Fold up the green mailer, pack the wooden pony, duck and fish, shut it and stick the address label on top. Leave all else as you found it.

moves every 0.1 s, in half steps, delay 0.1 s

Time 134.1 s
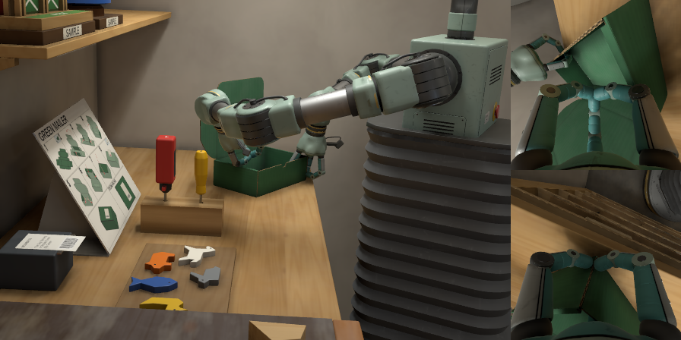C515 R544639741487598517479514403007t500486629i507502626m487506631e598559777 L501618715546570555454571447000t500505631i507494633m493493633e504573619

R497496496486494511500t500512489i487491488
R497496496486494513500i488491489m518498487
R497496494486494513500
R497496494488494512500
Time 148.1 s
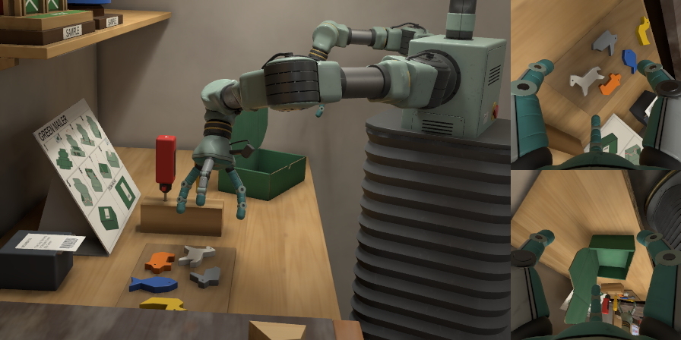C515 R538589777465592484543500410128t500427647i562536647m437536647e630537789 L477611581491587451485450415130t500573647i564463647m437464647e516540550

Rt500503500i496497500m504498500 L497492505500502500500t500498500i496502500m504502500
Rt500503500i496497500m504498500 Lt500492500i496502500m504502500
Rt500503500i496497500m504497500 L496492503500502500500i496502500m504502500
Rt500509500i495498500m504497500 L498492502t500493500i496502500m504503500
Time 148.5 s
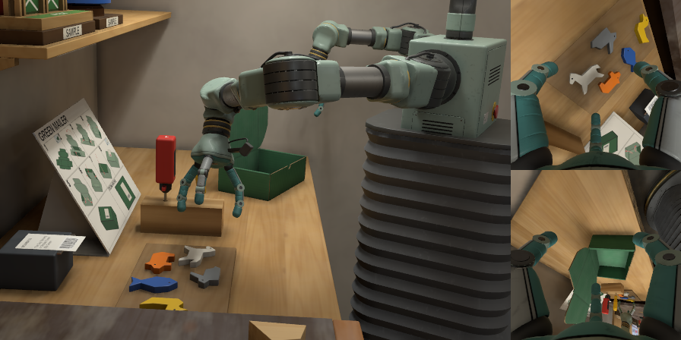C515 R538589777465592484543500410119t500431646i558533647m442534647e630537789 L477610581491587451484450415118t500566647i558466647m442466647e516540551

Rt500503500i496498500m504497500 L498492502500502500500t500498500i496502500m504503500
Rt500508500i495498500m504498500 L498494502t500495500i496502500m504503500
Rt500501500i496498500m505498500 L498494502500502500500t500495500i496503500m504502500
Rt500508500i495497500m505498500 L496492503t500494500i496503500m504502500
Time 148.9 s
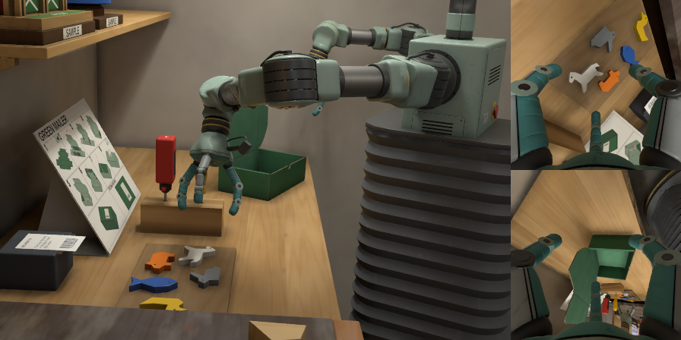C515 R538589777465592484543500410106t500439647i552530646m447531647e630537789 L476609582491587451483450415107t500560647i554468647m447469647e515539551

Rt500502500m505497500 L496492503500502500500t500498500i496503500m504502500
Rt500508500i495497500m504497500 L498492502t500495500i496502500m504503500
Rt500501500m504497500 L498494502500502500500t500495500i496502500m504503500
Rt500507500i495497500m505497500 L498494502t500494500i496502500m504502500
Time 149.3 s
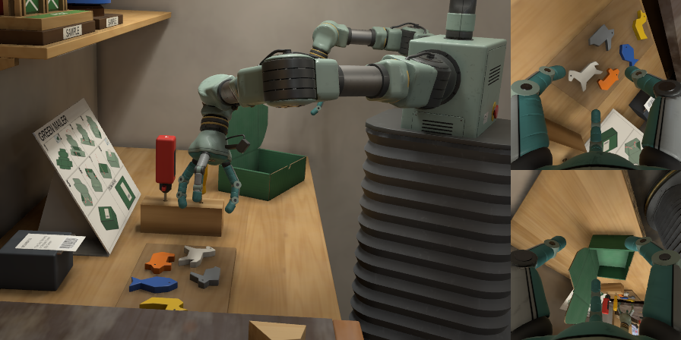C515 R538589777465592484543500410094t500445647i547527646m452527646e630537789 L475608582490587451482450415096t500554647i549472647m451472647e515539552

Rt500501500 L498494502500502502500t500495500i496502500m505502500
Rt500508500i496497500m505498500 L498494502500502502500t500495500i496502500m505502500
Rt500503500i496498500m504498500 Li496503500m504503500
Rt500504500i496497500m504498500 L500496502500502500500t500496500i496503500m504503500
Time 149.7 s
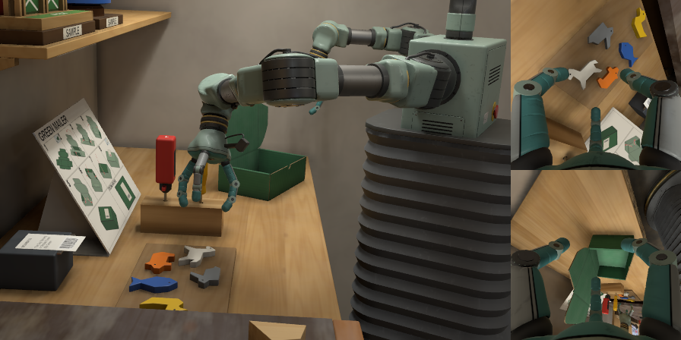C515 R538589777465592484543500410083t500450647i543524646m457525646e630537789 L474608583489587451482450415084t500548647i545474647m457475647e515539552

Rt500505500i496498500m504498500 L500496502t500495500i496503500m504503500
Ri496498500m504497500 L498496502500502500500t500495500i495502500m504502500
Rt500505500i496498500m504497500 L500496502500502500500t500495500i496502500m504502500
Rt500505500i496498500m504497500 L500498502t500495500i496502500m504502500
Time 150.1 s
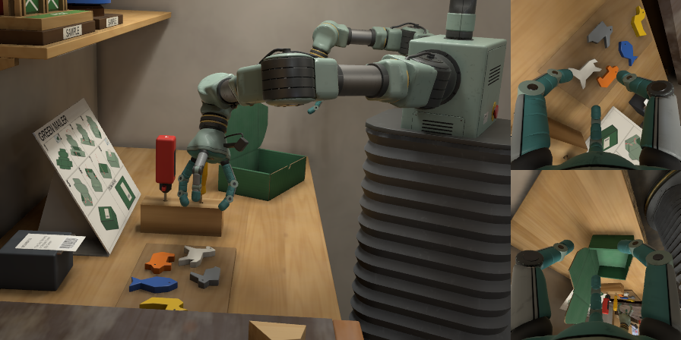C515 R538589777465592484543500410072t500456647i538522646m462522647e630537789 L474608583489587451481450415073t500542647i540477647m461478647e515539552

Rt500505500i496498500m504498500 L500498502500502500500t500495500i496503500m504502500
Rt500505500i496498500m504498500 Lt500495500i496503500m504502500
Rt500502500i499499500m501500500 L502500500500502500500i496503500m504503500
Rt500505499i494497499m506497499 L502510500i495502500m504503500
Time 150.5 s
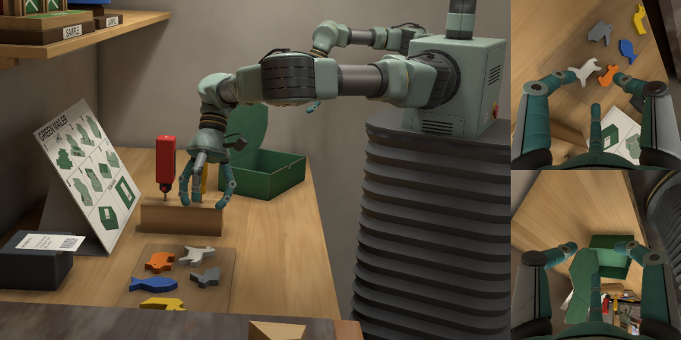C515 R538589777465592484543500410062t500462647i534520647m466519647e630537789 L474608584489587452480450416062t500536647i535480647m465480647e514539552

Rt500502500i499499500m501499500 L502536500t500498500i498501500m502501500
Rt500503499i497498499m504498499 L502552500t500495498i494503498m506503498
Rt500508499i491495498m509495498 L502542500t500500499i498501500m502501500
Rt500501500i499499500m501499500 Lt500502500
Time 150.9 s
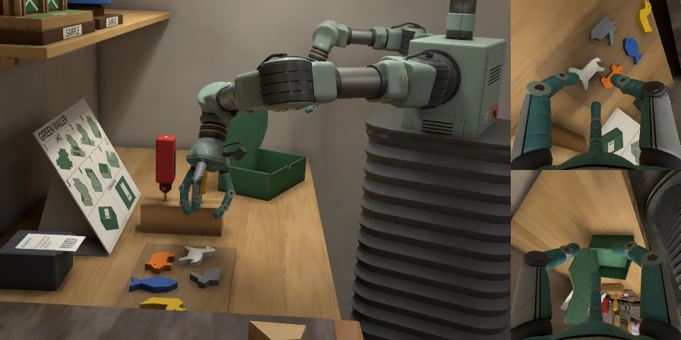C515 R538589777465592484543500410054t500465646i531518646m470518646e630537789 L474614584488587451479450416052t500532646i530483646m470483646e514541553

Rt500498501m498501501
hold
Ri502501501
L504498497
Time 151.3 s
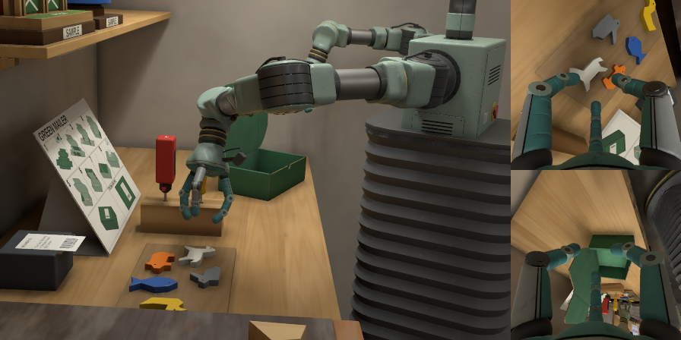C515 R538589777465592484543500410053t500465647i530517646m470517646e630537789 L473616584488587452480450416054t500535646i531482647m470483647e514542553

L501510484
L496526468
L493538454
L492544451
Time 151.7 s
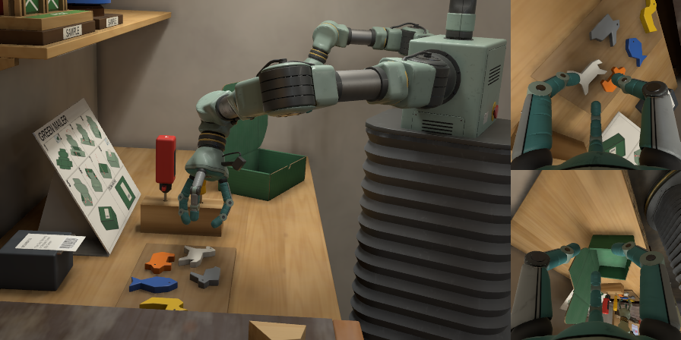C515 R538589777465592484543500410054t500465647i530517647m470517646e630537789 L473618581488587452480450416054t500535646i531482647m470483647e514543552

L495548462
L498554478
L501550494
L502542500t500499500i499501500m501500500e489514516
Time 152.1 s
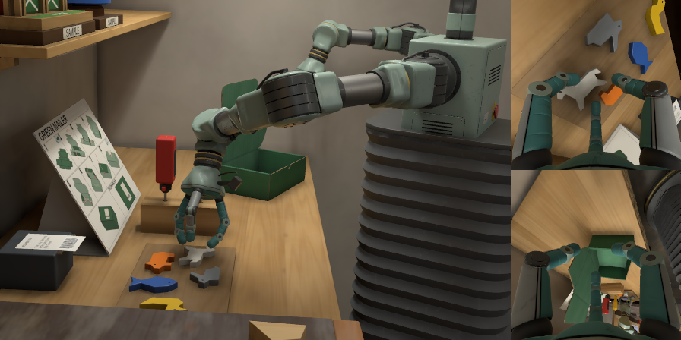C515 R538589777465592484543500410054t500465647i530517647m470517646e630537789 L472627575489587452480450416054t500535646i531482647m470483647e516547550

L502528502t500497500i495503499m505502499
L504518501t500499500i498501500m502501500
L504512501t500498500i497501500m502502500
Lt500496499i495503499m504503499
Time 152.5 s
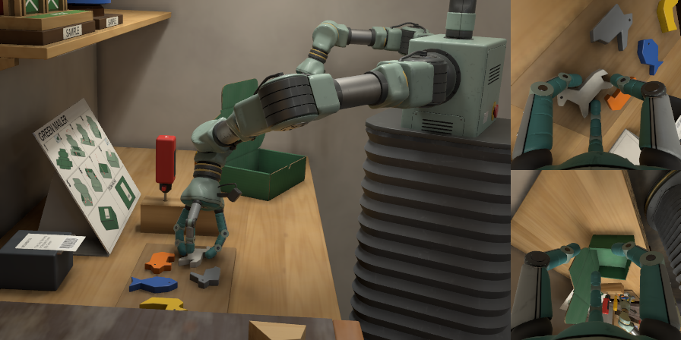C515 R538589777465592484543500410054t500465647i530517647m470517646e630537789 L472633575488587451480450416049t500533646i528484646m472484646e515549552

L503500504t500496500i497502500m503502500
L503500504t500497499i496502499m504502499
Lt500497500i496503499m505502499
L503498504t500497501i499501501m502501501
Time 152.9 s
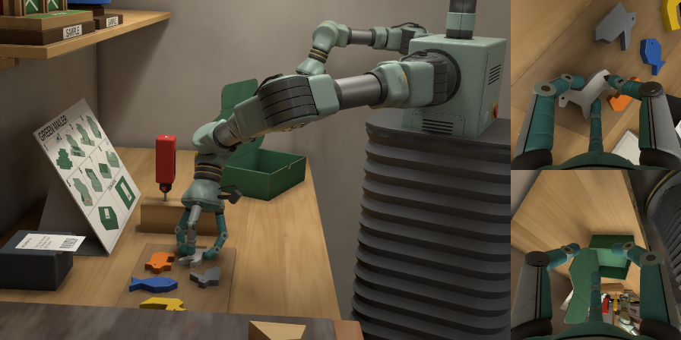C515 R538589777465592484543500410054t500465647i530517647m470517646e630537789 L472634575488587452480450416040t500529646i524486646m476486646e515550552

Lt500498500i498501500m502501500
Li497501499m503501499
Lt500496499i494503498m505503498
hold
